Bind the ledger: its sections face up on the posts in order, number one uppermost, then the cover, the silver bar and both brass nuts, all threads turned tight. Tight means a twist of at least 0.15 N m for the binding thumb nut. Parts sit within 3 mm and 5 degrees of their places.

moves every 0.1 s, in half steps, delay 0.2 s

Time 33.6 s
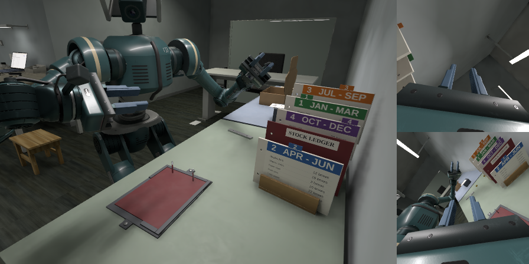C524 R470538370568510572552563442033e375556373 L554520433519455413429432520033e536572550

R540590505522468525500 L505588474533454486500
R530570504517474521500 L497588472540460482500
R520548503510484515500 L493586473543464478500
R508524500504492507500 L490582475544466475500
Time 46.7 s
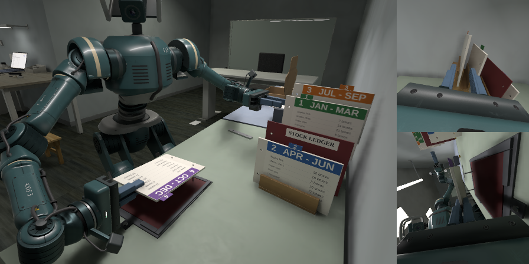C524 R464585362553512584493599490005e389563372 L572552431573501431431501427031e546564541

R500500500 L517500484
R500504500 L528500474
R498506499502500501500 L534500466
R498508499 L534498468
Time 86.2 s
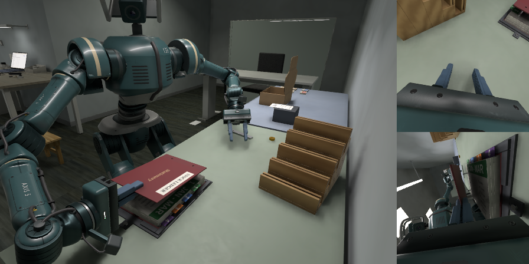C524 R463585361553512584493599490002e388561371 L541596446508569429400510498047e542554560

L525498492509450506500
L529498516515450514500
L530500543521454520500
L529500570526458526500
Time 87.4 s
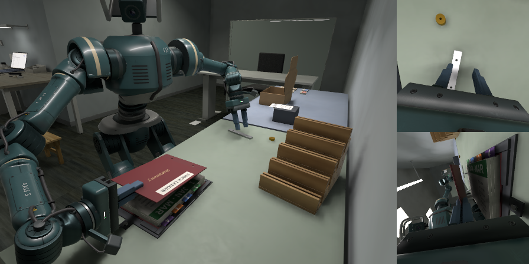C524 R463585361553512584493599490002e389561371 L548593480520595475425498434047e541541568

R500500500 L492496523505500503500
L495498509
hold
hold
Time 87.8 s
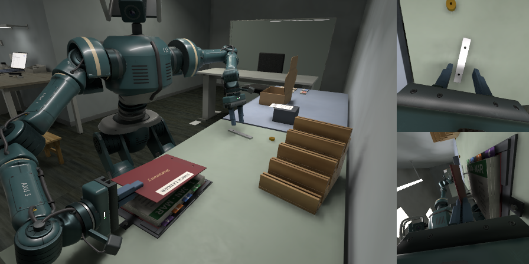C524 R463585361553512584493599490002e389561371 L545591488518596480426500433047e541520571

hold
R498502499
R498506499
R499508502
R499510502
R500512500
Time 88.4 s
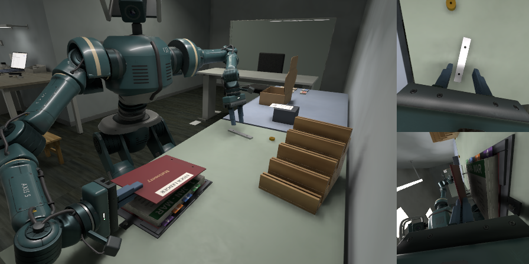C524 R463586361553512584493599490002e389561372 L545591488518596480426500433047e541520571

R500516500
R500518500
R500518500
R500514500
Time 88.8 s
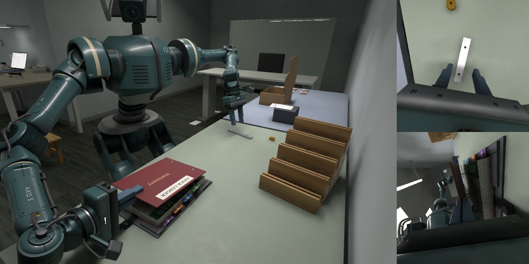C524 R463589361553512584493599490002e390562372 L545591488518596480426500433047e541520571

R500508500
hold
hold
hold
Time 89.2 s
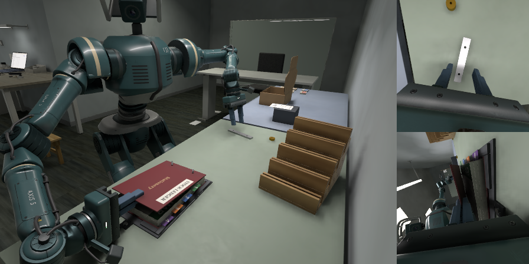C524 R463591361553512584493599490002e391563372 L545591488518596480426500433047e541520571

R500500500500500500516
hold
hold
hold
hold
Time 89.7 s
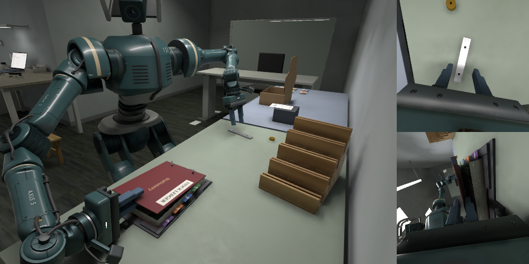C524 R463591361553512584493599490018e391563372 L545591488518596480426500433047e541520571

hold
R500498500498500501507
R500498500495500503500
R500498500493500504510
R500496500490500506500
R499496498487500509507
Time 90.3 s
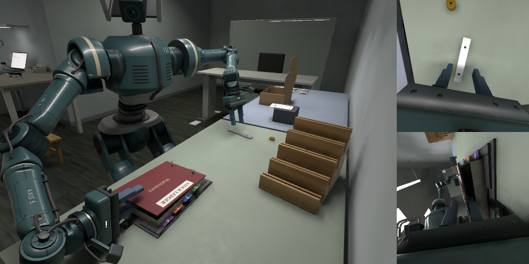C524 R463591361553514584492599489025e390562372 L545591488518596480426500433047e541520571

R499494498485500510500
R497498497485502510507
R499494498485500508500
R496498493485500510500
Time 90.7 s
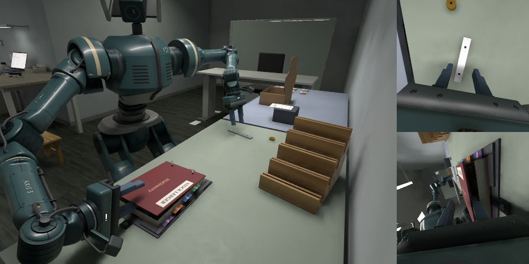C524 R463590361551524582486597480039e387559371 L545591488518596480426500433047e541521571

R494496490487500509500
R493496488493500504500
R488498482
R485494477498500501500
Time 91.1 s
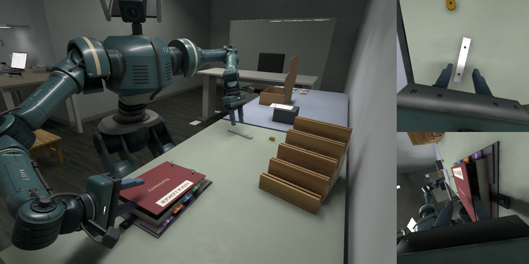C524 R462589360549537579480593469046e384556370 L545591488518596480426500433047e541521571

R485486477
R485474479496500501500
R483464479489498503500
R481462478476496506500
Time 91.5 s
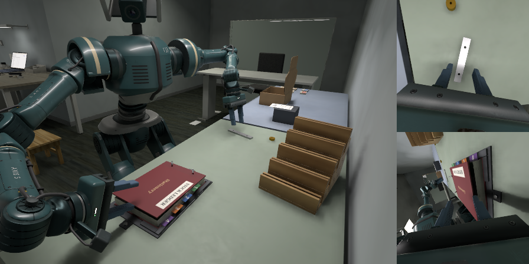C524 R460587355549538578479592468046e385554369 L545591488518596480426500433047e541520571

R477470477462494509500
R473478476452494510500
R472482474447494511500
R475482470445492512500
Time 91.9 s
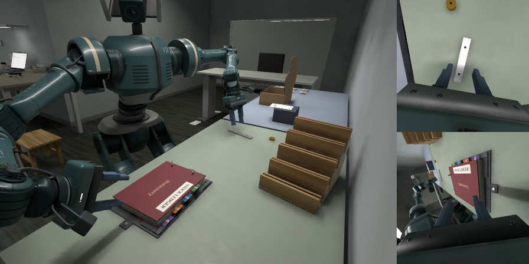C524 R455580350544557569476582448046e379546368 L545591488518596480426500433047e541520571

R475482469444492514500
R474480466447494513500
R474478464447494513500
R476476465445494512500
